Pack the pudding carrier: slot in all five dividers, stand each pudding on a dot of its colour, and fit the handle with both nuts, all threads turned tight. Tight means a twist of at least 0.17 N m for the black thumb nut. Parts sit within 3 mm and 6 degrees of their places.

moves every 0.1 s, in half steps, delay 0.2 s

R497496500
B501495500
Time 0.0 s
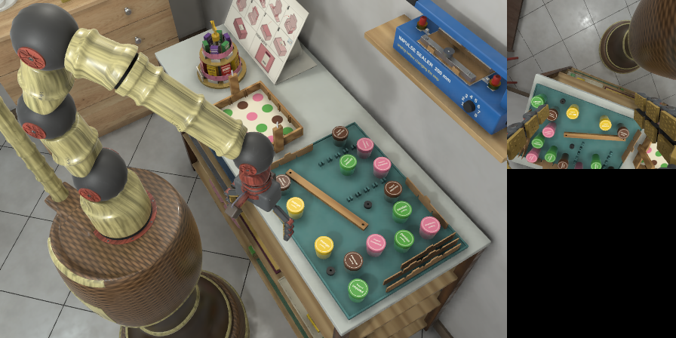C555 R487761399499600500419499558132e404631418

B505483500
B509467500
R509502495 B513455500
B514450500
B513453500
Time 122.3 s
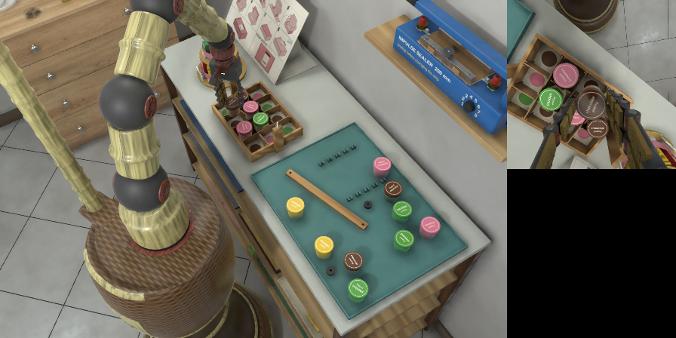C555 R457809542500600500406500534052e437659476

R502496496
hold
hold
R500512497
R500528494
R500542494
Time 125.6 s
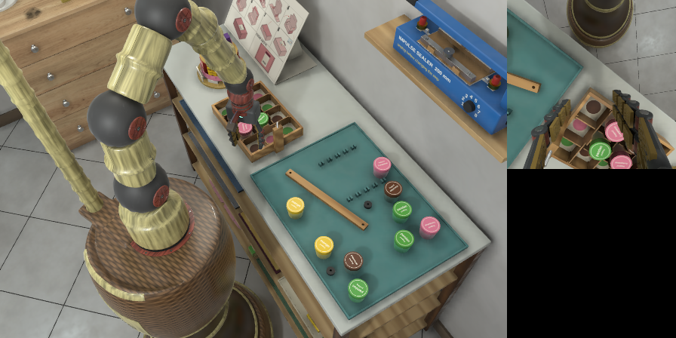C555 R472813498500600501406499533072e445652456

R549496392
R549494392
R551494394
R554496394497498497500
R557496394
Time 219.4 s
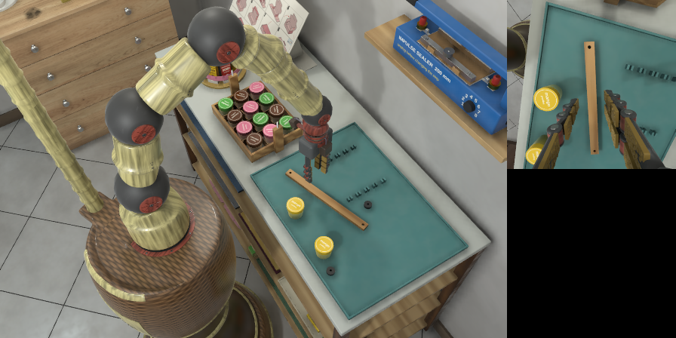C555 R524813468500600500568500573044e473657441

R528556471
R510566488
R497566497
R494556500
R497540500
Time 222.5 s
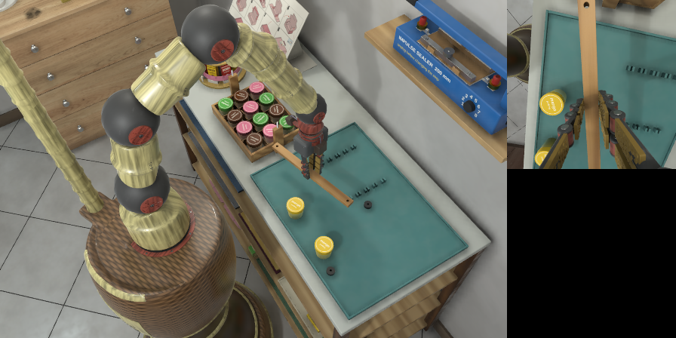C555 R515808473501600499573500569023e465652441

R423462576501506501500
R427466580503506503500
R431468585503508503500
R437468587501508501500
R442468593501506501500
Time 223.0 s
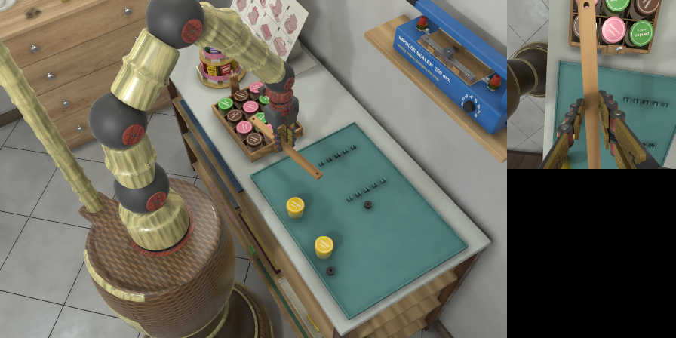C555 R496798492501600499577500564023e451646446

R445468593501506501500
R451468596503506503500
R455470598503506503500
R461474601501508501500
R468480602501508501500
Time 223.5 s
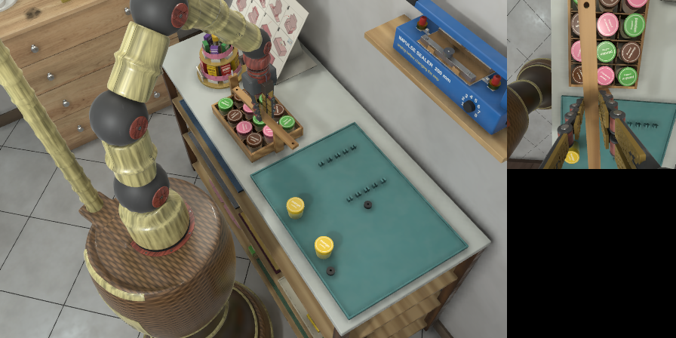C555 R483791515501600499580500560023e445646452

R475492596501506501500
R479506583501504501500
R486520563503504500500
R492530544503504500500
R497532523
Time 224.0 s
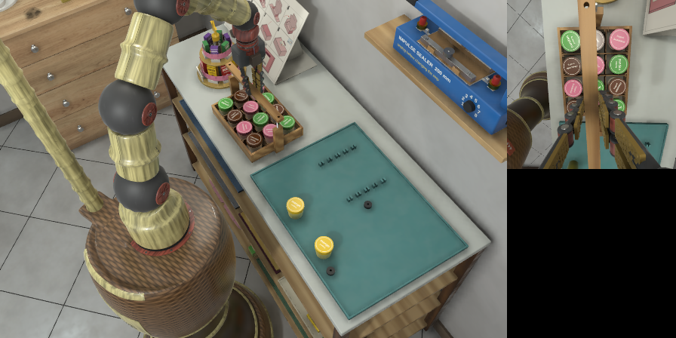C555 R476790539500600499583501556023e443651466

R498528507501502501500
R500516500
hold
hold
hold
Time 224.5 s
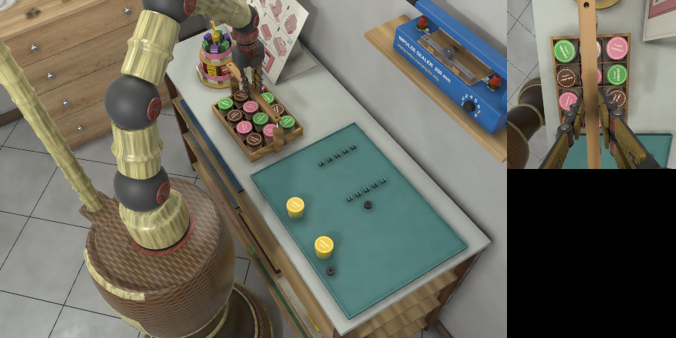C555 R475797544500600499584501554023e444656473

hold
hold
R502496496
R503496494
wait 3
R500504497
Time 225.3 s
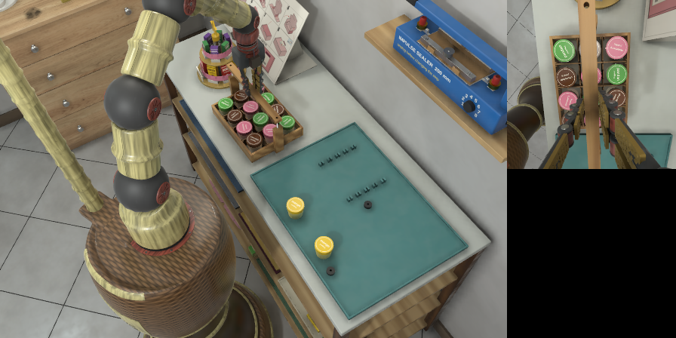C555 R475797544500600499584501554023e444656473

R501510499
R501514499501502499500
R500514497
R500516494
R500514497
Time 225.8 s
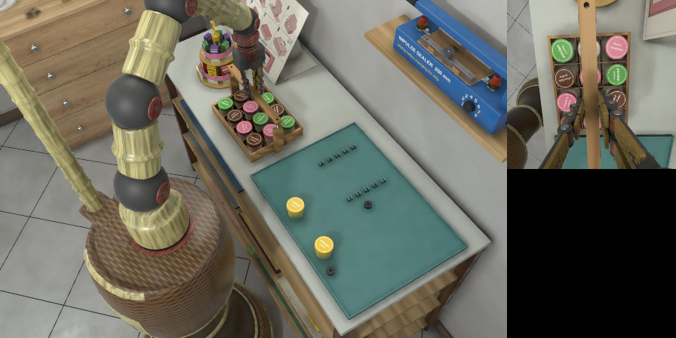C555 R475801544500600500585500553023e445658474

R500514497
R500514497
R500514497
R500510497
R500506497
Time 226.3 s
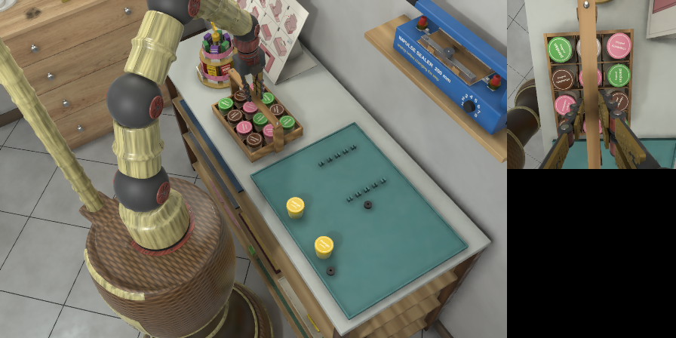C555 R475805544500600500585500553023e446660476

hold
hold
R502498496500500500513
hold
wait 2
R500496497
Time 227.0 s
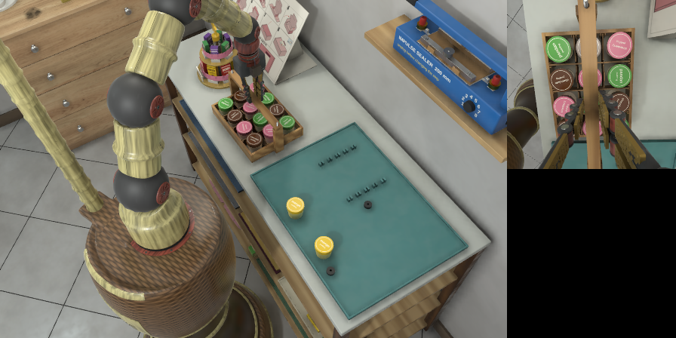C555 R475806544500600500585500553023e446661477

hold
R500492497
R500476497500498500500
R502454493500494500508
R506438478500482500500
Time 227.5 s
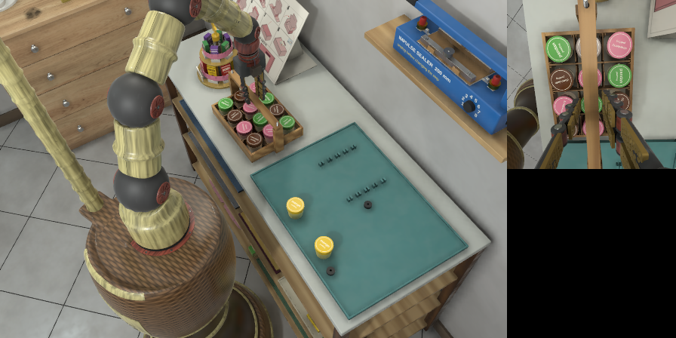C555 R475806544500600500585500553036e446661477

R514434459500472500500
R523446437500464500500
R529464420500462500500
R532482412499462501500
R535492412499462501500
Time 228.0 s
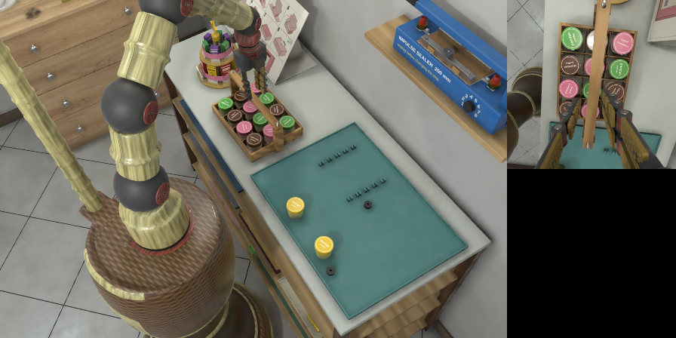C555 R478793537501600500573499568038e444652466

R533502410497460500500
R532506409499460499500
R532506409499462499500
R532506409499462499500
R532508409499462499500
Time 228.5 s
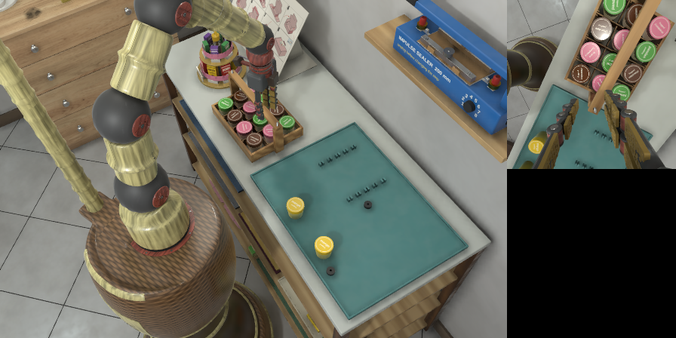C555 R487792514500600500545500589044e446646453

R532508409499460499500
R533508410499460499500
R533508410497462500500
R533508410497462500500e520496475
R533508410499462499500
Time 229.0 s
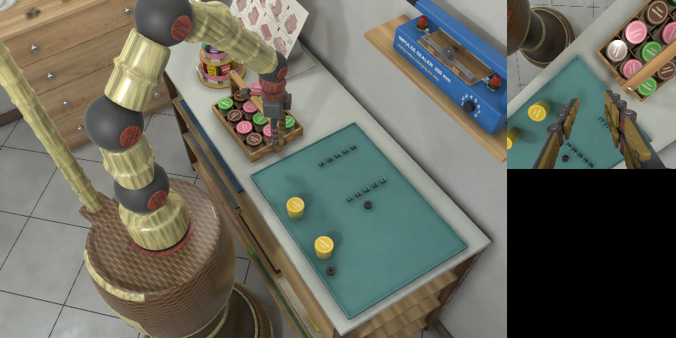C555 R496794491500600501511499599044e448644443

R531508410499460499500
R531508410497460497500
R531508410497462497500
R532508409499462499500
R533508410497462500500
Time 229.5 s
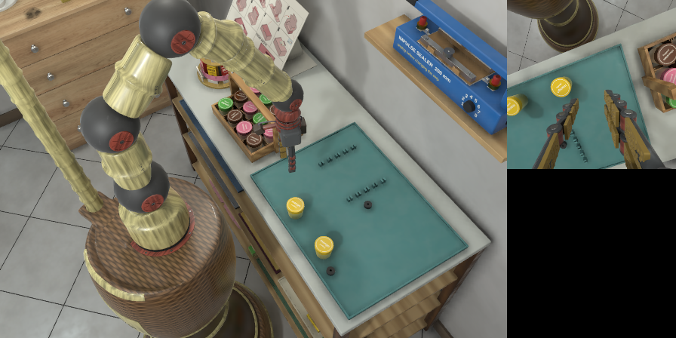C555 R504797468500600501476499597044e452643434

R533508410497462500500
R532508412497460497500
R532508412497460497500
R532508412497462497500
R532508412497462500500
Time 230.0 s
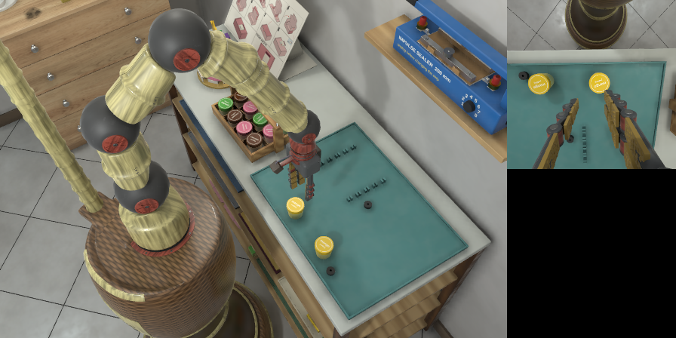C555 R513800445500600501444499583044e458644425

R532508412497462500500
R532510412499460499500
R532516412497460497500
R529520414497462497500
R528530421496464498500
